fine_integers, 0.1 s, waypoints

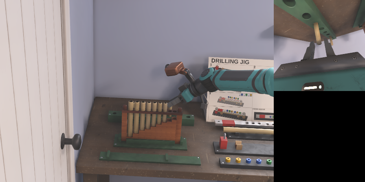R 680 -520 104, 75 -8 -66, 11 99 0, 30. Camera 376 1211 1008, 23 -87 -44, -96 -28 3
68009,-51978,10426,1236,22894,-510,3043

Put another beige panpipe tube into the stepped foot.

68034,-51994,10520,1240,22897,-511,44
